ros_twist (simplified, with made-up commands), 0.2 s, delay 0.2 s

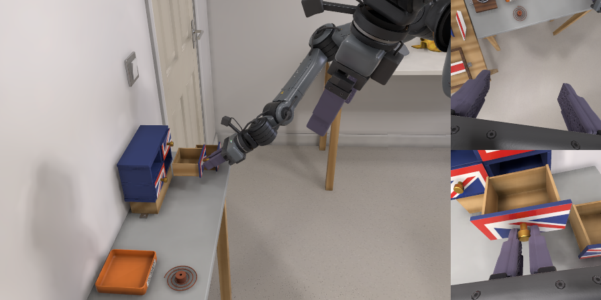R 541 -538 91, 72 -41 -56, -49 -87 0, 15. L 550 67 545, 15 -34 -93, -83 -55 7, 94. Base. Camera 904 517 819, -32 -79 -52, -92 40 -5

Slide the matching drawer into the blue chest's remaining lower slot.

right_twist: {linear: {x: 0.004, y: -0.004, z: 0.002}, angular: {x: 0.00, y: 0.00, z: 0.00}}
right_gripper: {position: 0.000}
left_twist: {linear: {x: 0.000, y: 0.000, z: 0.000}, angular: {x: 0.00, y: 0.00, z: 0.00}}
left_gripper: {position: 0.094}
cmd_vel: {linear: {x: 0.000, y: 0.000}, angular: {z: 0.00}}
